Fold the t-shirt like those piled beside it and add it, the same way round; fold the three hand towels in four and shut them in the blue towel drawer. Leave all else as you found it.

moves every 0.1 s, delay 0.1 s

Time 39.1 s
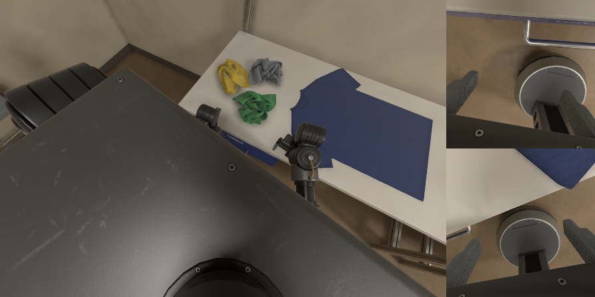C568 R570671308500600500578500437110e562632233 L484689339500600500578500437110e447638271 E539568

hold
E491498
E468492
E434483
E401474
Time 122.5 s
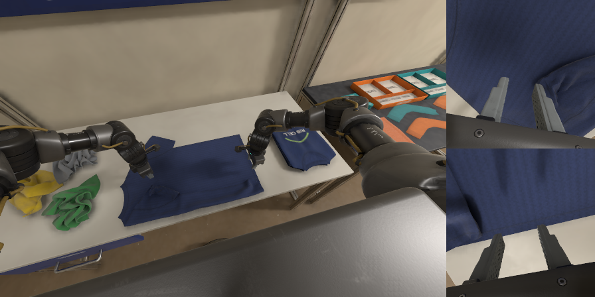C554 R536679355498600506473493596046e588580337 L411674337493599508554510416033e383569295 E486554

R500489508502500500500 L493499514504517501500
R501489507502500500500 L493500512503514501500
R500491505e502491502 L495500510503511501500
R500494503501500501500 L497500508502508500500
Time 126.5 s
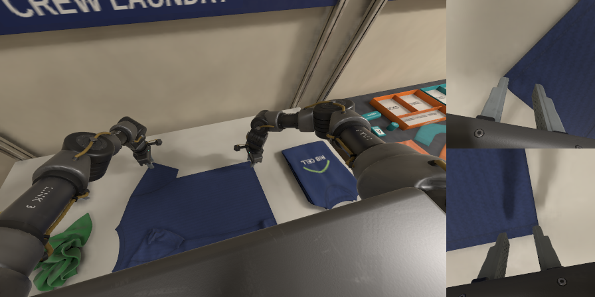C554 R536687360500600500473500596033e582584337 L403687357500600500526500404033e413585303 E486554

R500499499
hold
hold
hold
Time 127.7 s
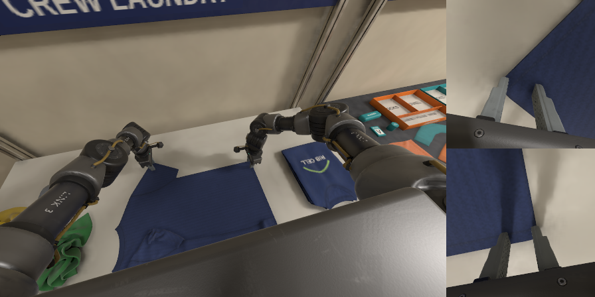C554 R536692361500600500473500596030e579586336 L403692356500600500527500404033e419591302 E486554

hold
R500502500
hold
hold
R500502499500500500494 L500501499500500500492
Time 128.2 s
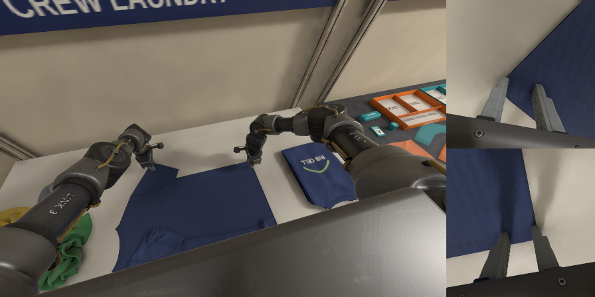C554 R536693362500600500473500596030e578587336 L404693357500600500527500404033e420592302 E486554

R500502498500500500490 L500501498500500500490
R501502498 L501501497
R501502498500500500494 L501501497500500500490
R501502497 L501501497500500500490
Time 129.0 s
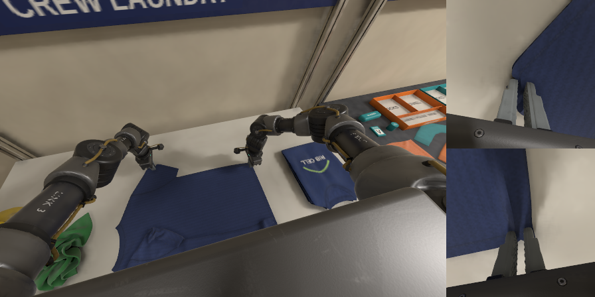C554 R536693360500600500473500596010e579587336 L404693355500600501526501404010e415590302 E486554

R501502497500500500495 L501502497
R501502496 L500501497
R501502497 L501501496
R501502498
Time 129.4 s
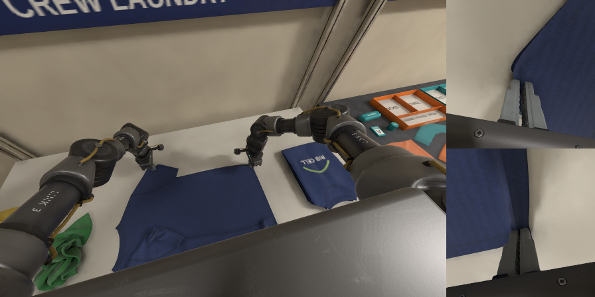C554 R537693359500600501473499596002e580587336 L404693354500600500527500404005e414589302 E486554

hold
hold
hold
hold
R501501499 L499500499
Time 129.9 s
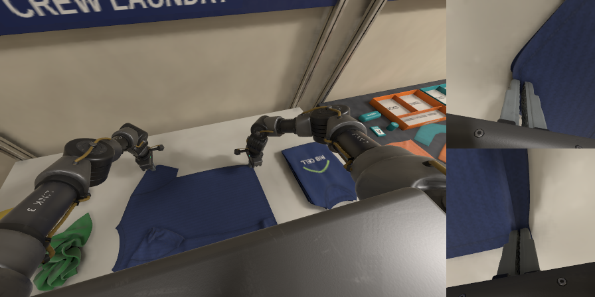C554 R537693359500600501473499596002e581587336 L404693353500600500526500404005e412588302 E486554

L500498499500500500500
R501499499 L499493499
R501496499 L500488498501500500495
R501493498 L500482497
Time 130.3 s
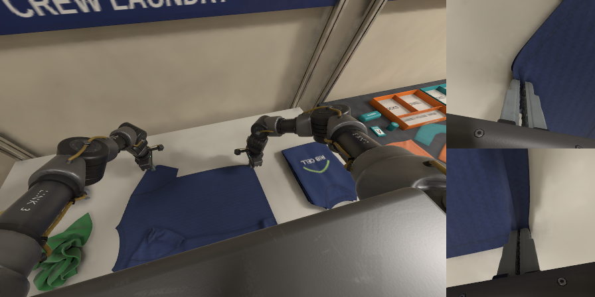C554 R537693358500600500473500596002e581587335 L404692353500600500526500404005e410587301 E486554

R500491498 L502478494502500500500
R500490497 L502475493502500500500
R501489496 L502474491502500501500
R502488495501500501500 L503472489503500501500
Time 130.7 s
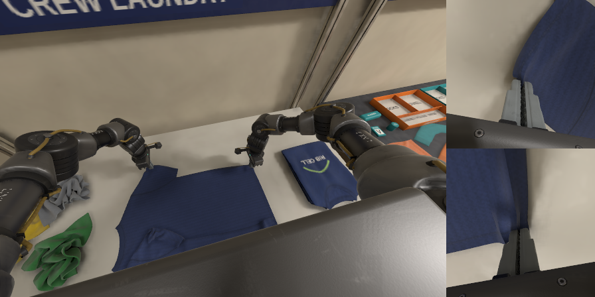C554 R537689357500600501473500596002e583586336 L405683351499600503527503404003e397579300 E486554

R502487494503500501500 L504470486505500501500
R503486491504500501500e515490500 L505468481506500501500
R503485489504500501500 L506468476507500502500
R504486487504500501500 L507471474507500502500
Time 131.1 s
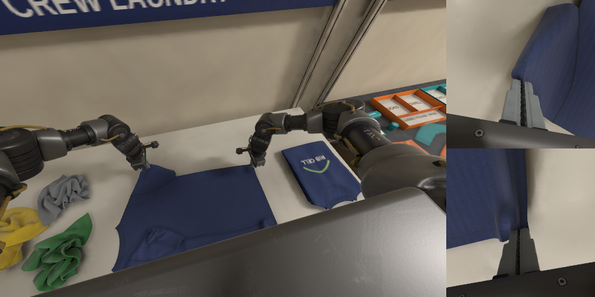C554 R538684354499600504473495596002e587583336 L407671345497599510526510404003e383570295 E486554

R504488486505500502500 L507474474508500502500
R504490485508500502500 L507479475509500502500
R504492485511500503500 L507482476511500503500
R504493483513500503500 L507485476512500503500
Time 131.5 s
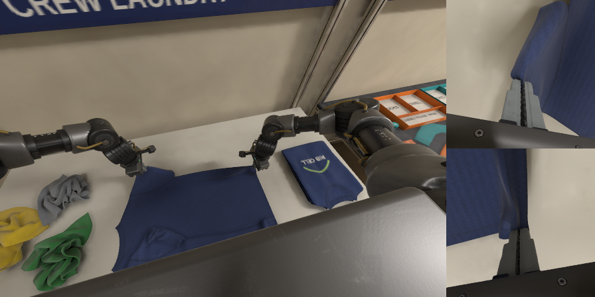C554 R540679349497599513474487596002e595580334 L409661335494597522526523406003e372564288 E486554

R505494482512500504500 L506487477512500503500
R505495483511500503500 L506490480511500503500
R504496485509500503500 L505493483509500502500
R503498489506500502500 L504496488506500502500
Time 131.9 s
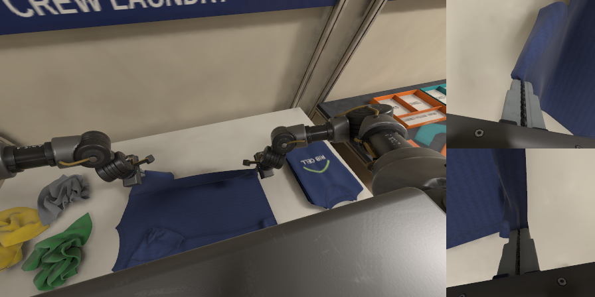C554 R541677343492596528475471592002e603582330 L412656327490592537525538411003e367564283 E486554

R502500494504500501500 L502498493503500501500
R501500497 L501500497
R500500499 L500501499501500500500
hold
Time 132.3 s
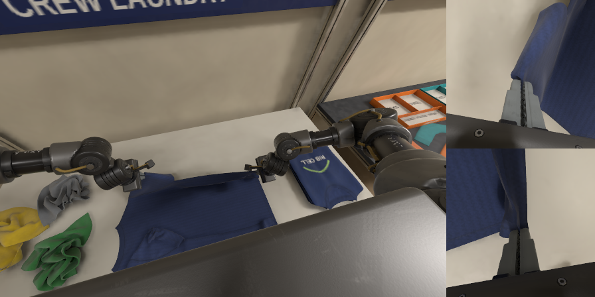C554 R542677340491594533475466591002e606583327 L412656324489591541524542413003e366565281 E486554

hold
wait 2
R500500501
R500500503 B498500500
R499500504 B496500500
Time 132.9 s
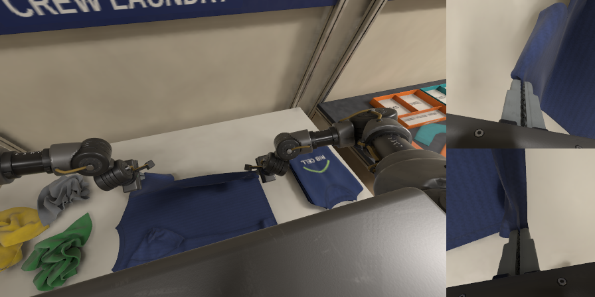C554 R542677340491594533475466591002e606583327 L412656324489590541524543413003e366565281 E486554

R498500505 B494500500
R498499506 L500499499 B493500500
R498499509 B491500500
R498500510 B490500500
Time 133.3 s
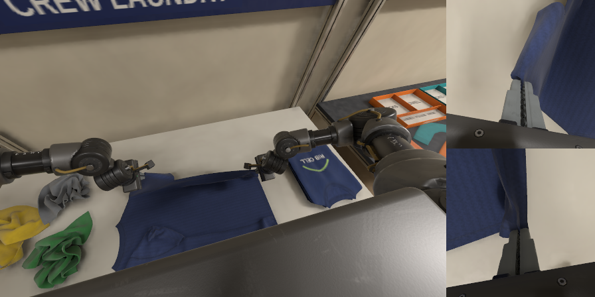C554 R541677342491594533475466591002e605583328 L412656324489590541524543413003e366565281 E486554

R497500511 B488500500
R497500512 B487500500
R497499514 B486500500
R496500515e494495505 B486500500
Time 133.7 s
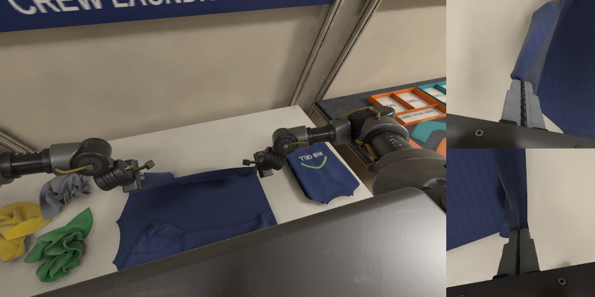C554 R540677347491594533475466591002e604583329 L412656324489590541524543413003e366565281 E486554

R496500516 B485500500
R495500517 B484500500
R496500517 B483500500
R496499517 B483500500
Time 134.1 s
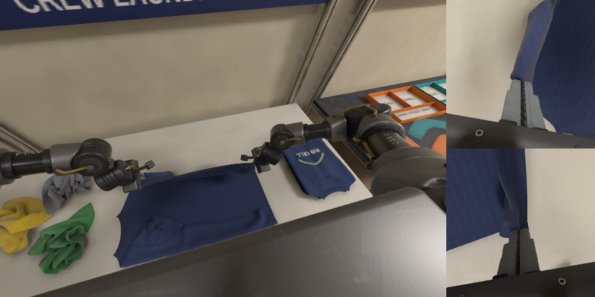C554 R539677353491594533475466591002e601582330 L412656324489590541524543413003e366565281 E486554

R496499517 B483500500
R495499517 B483500500
R495500518 B483500500
R496500518 B483500500
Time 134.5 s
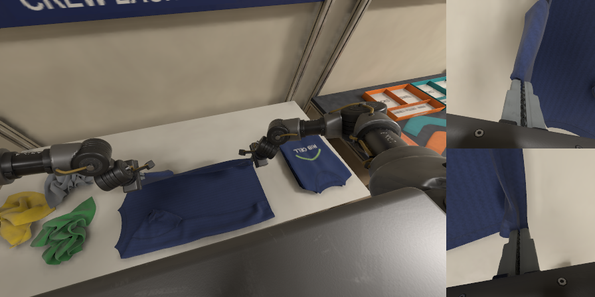C554 R537677360491594533475466591002e599581332 L412656324489590541524543413003e366565281 E486554

R496500517 B483500500
R496499516 B484500500
R496499515 B485500500
R496499516 B486500500
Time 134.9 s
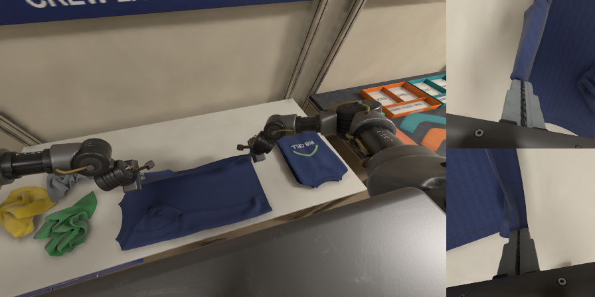C554 R535677367491594533475466591002e596581334 L412656324489590541524543413003e366565281 E486554

R496500515 B486500500
R497500513 B488500501
R497500510 B489500501
R497500509 B491500500
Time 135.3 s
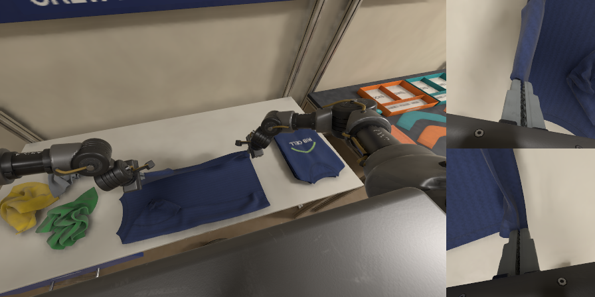C554 R534677372491594533475466591002e593581335 L412656324489590541524543413003e366565281 E486554

R498500509 B492500500
R499500508 B493500500
R499500506 B494500500
R499500503
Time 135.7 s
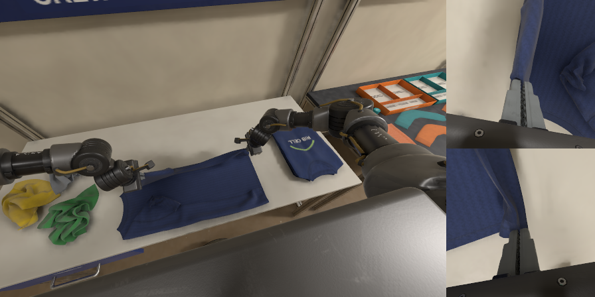C554 R533677376491594533475466591002e591581335 L412656324489590541524543413003e366565281 E486554

B498500500
hold
hold
hold
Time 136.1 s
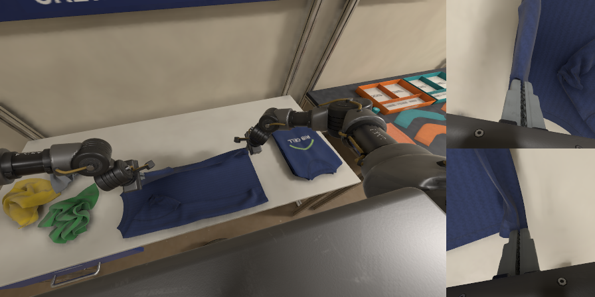C554 R533677377491594533475466591002e590581335 L412656324489590541524543413003e366565281 E486554

hold
hold
Le498511494
Le497519490
Le496523488
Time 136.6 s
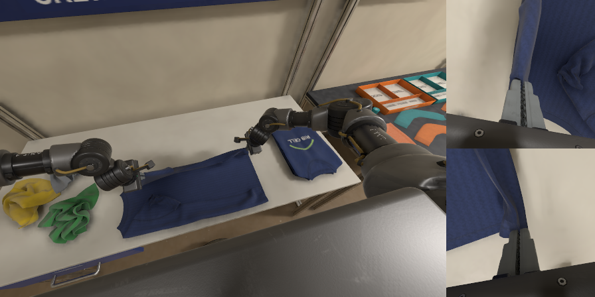C554 R533677376491594533475466591002e590581335 L412656324489591541524542413003e365566280 E486554

Le498522489
R500500499 L500501498e498519490
R501500497502500500500 L501501496502500501500
R502502494504500501500 L503503492503500501500
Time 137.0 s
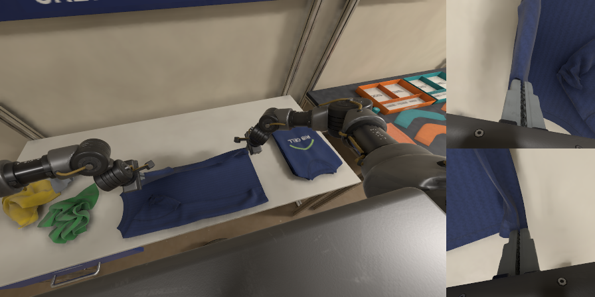C554 R533677376491594533475466591002e591581335 L412656324489590541524543413003e364574276 E486554

R504503489506500502500 L505507487505500501500
R505505486507500502500 L507511483506500502500
R505506484509500503500 L507514479507500502500
R503507484510500503500 L508516478508500502500
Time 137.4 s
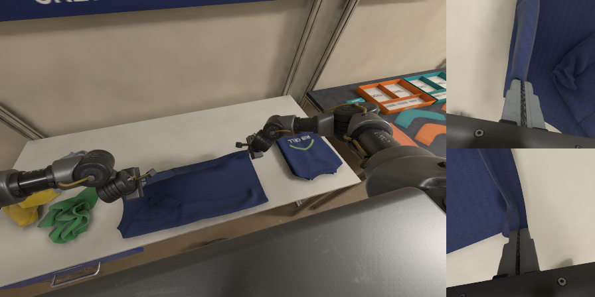C554 R534679372489591540476458588002e595583333 L414659319487587547523549416003e364579274 E486554

R504508484511500503500 L507519478508500502500
R503507487509500503500 L506517481508501502500
R502505492507500502500 L503513486506501502500
R501504495505500502500 L504509490504500501500
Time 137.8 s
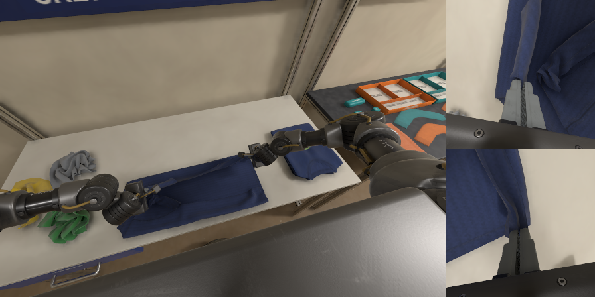C554 R535682367486585552478447582002e601587328 L417666311485582555522558421003e363588266 E486554

R501503496505500501500 L505507493503500500500e496489503
R502504496504499501500 L507509493503501500500e504480522
R501503497504499501500 L503508493503501501500e512478534
R501504496503500501500 L502507495503500501500e517490531
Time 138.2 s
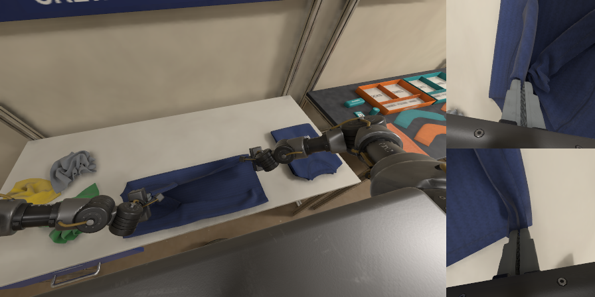C554 R536683365485581557478441578002e604589326 L419671307484579559521561423003e362586266 E486554

R501503497503500501500 L499506496503499500500e518506519
R501503497503500501500 L501507497503500500500e516524503
R500503497503500501500 L500506498504500500500e515536492
R500503497503500501500 L499507498504500501500e515539487
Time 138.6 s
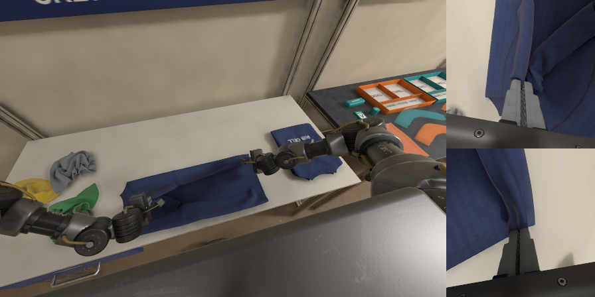C554 R536684364483579560479438576002e604591325 L419673305484578561520563425003e367587273 E486554

R500503498503500501500 L498508497504499501500e516532493
R501503498504500501500 L500510498504500502500e517527497
R501506497505500501500 L504515495505500501500e510539470
R501507496506500502500 L503519492506499501500e504549443
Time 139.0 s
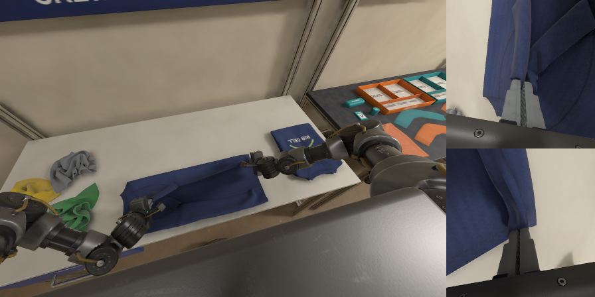C554 R536686363483576563480435573002e604592324 L419676303483575564519566428003e373599269 E486554

R501506496506500502500 L499518490505499502500e501541443
R501503497505500501500 L498512492504500502500e503524464
L499506497503500501500e502510484
L501503500
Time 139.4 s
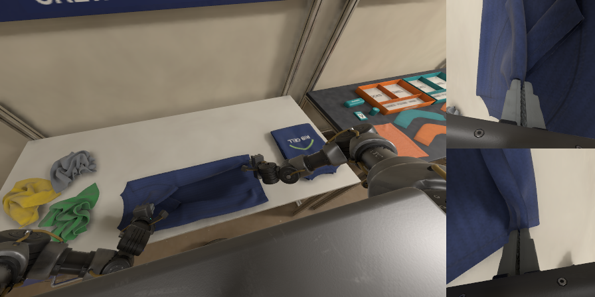C554 R537688363481571568481429568002e603596323 L420682300481571568518570431003e375613252 E486554

hold
hold
hold
hold
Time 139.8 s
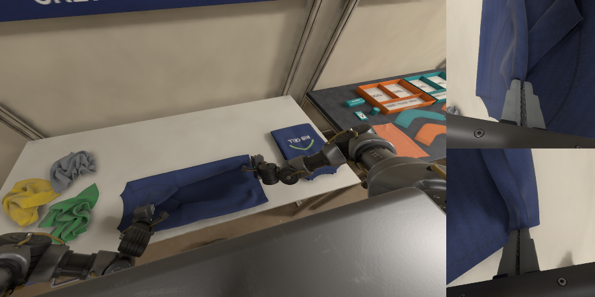C554 R537688362481571568481429568002e602596322 L420683300481570568519571432003e375615250 E486554

hold
R500500500
R499500499
hold
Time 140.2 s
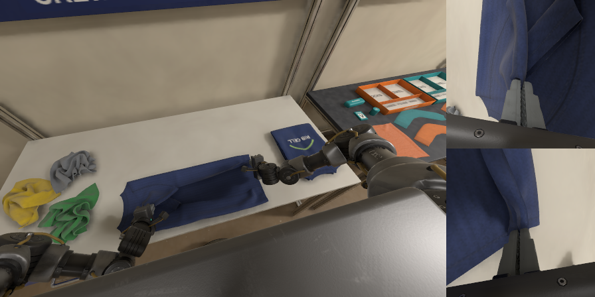C554 R537688362481571568481429568002e602596322 L420683300481570568519571432003e375615250 E486554

hold
R500500500
hold
hold
hold
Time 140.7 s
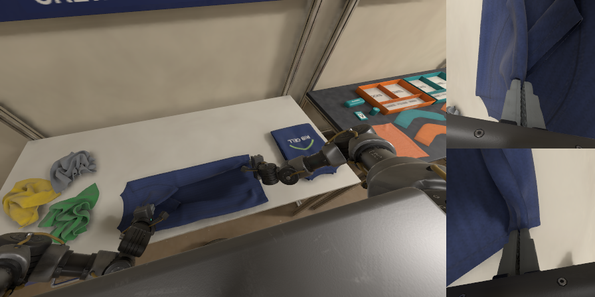C554 R536688362481571568481429568002e602596322 L420683300481570568519571432003e375615250 E486554

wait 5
R501501496 L501505496e500504492
R502503492 L502509492e501509482
L502508492e500512472
R501501497 Le498511468
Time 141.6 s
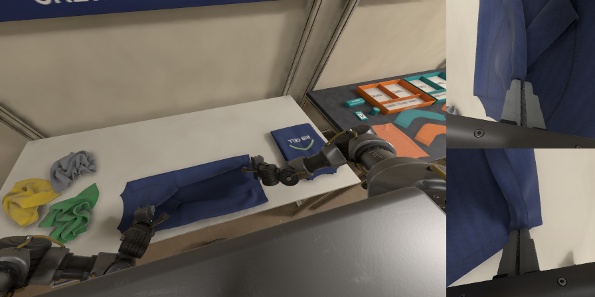C554 R537689360481571568481429568002e603596322 L420684299481570568519571432003e375616247 E486554

Le498510465
Le500510465
Le502510466
Le504509466
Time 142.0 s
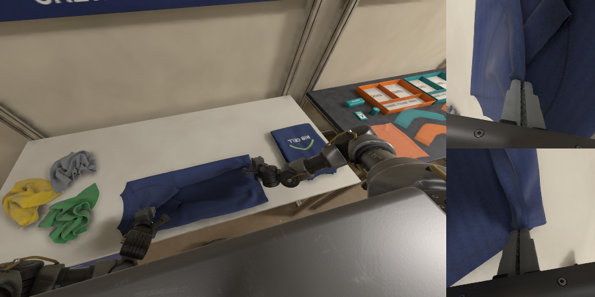C554 R537689360481571568481429568002e603597322 L420685298481571568519571432003e375620235 E486554

Le507510466
Le510511462
Le513512459
R500499499 Le514510467
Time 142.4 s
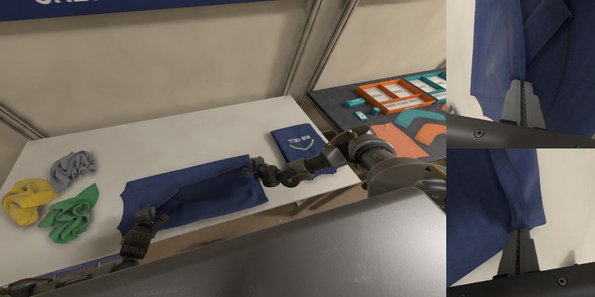C554 R537689360481571568481429568002e603597322 L420685298481571568519571432003e378624222 E486554

Le516510468
L500500500500500500500e518510468
Le521510469
Le524510470
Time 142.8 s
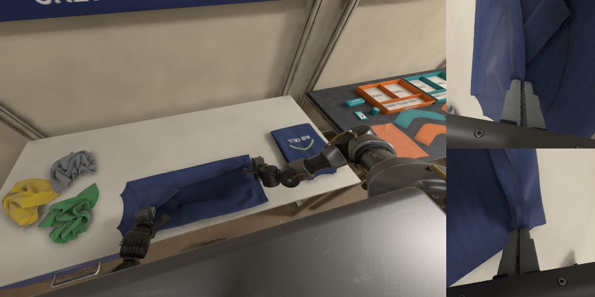C554 R537689360481571568481429568002e603597322 L420685298481571568519571432003e384628210 E486554

R500500500500500500528 L500500499500500500526e524508472
Le518506481
R500500499 L500500499
R500498500 L500498500
